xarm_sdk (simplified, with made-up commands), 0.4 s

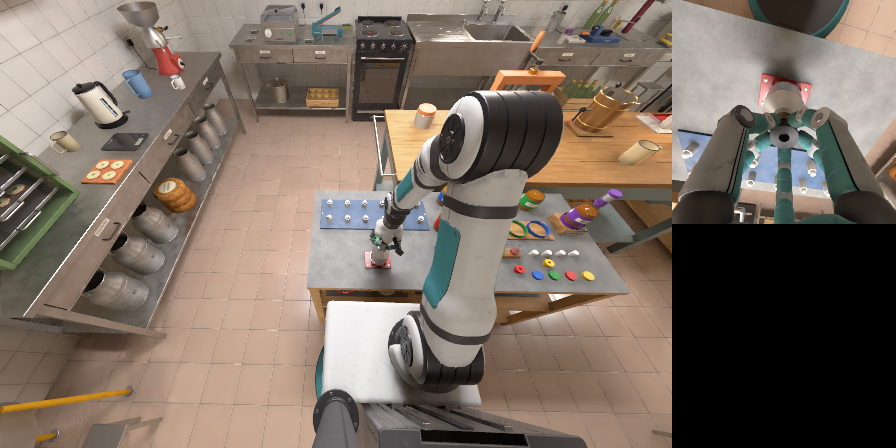R 444 15 149, 0 0 -100, 65 76 0, 28, tips 0 -21 146, 20 -7 146, 13 18 146, -12 18 146, -21 -6 145. Base. Camera 13 190 929, 55 2 -83, 3 -100 0
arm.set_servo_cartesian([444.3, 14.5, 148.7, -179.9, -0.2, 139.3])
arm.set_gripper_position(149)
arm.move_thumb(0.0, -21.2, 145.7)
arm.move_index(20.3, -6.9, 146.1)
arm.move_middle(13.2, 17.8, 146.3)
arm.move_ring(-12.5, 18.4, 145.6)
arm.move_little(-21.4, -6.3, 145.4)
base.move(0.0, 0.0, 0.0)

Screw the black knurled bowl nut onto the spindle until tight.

arm.set_servo_cartesian([444.4, 13.5, 148.8, -179.8, -0.1, 89.3])
arm.set_gripper_position(68)
arm.move_thumb(0.0, -9.8, 139.7)
arm.move_index(3.3, 0.0, 136.2)
arm.move_middle(3.0, 1.8, 136.3)
arm.move_ring(-3.1, 3.2, 135.8)
arm.move_little(-3.9, -1.6, 135.8)
base.move(0.1, 0.0, 0.0)
